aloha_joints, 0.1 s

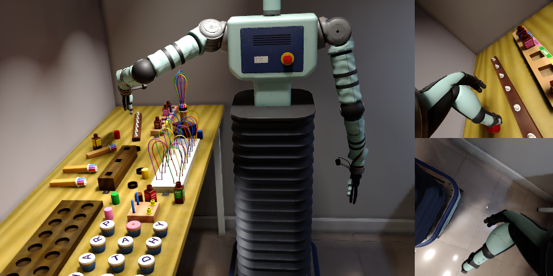R joints -11 13 0 45 34 -51 17, 55 -335 555, -67 24 -70, 64 -27 -71, 81, tips 13 -10 103, 18 89 104, 3 90 105. L joints -52 54 35 99 80 -46 16, 150 661 946, 0 -1 -100, -86 -51 0, 63, tips 13 -2 104, 18 -77 106, 3 -77 105. Torso joints 369. Base. Camera -1773 -22 1588, 91 15 -37, 14 -99 -6
[-0.903, 0.935, 0.615, 1.724, 1.397, -0.795, 0.279, 0.78, 0.013, -0.002, 0.104, 0.018, -0.077, 0.106, 0.003, -0.077, 0.105, -0.197, 0.221, -0.003, 0.792, 0.599, -0.891, 0.299, 1.00, 0.013, -0.010, 0.103, 0.018, 0.089, 0.104, 0.003, 0.090, 0.105, 0.369, 0.000, 0.000, 0.000]

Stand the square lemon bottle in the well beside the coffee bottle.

[-0.926, 0.858, 0.690, 1.661, 1.429, -0.820, 0.222, 0.78, 0.013, -0.002, 0.104, 0.018, -0.078, 0.106, 0.003, -0.077, 0.105, -0.198, 0.221, -0.003, 0.794, 0.599, -0.892, 0.300, 1.00, 0.013, -0.010, 0.103, 0.018, 0.089, 0.104, 0.003, 0.090, 0.105, 0.369, 0.000, 0.000, 0.000]
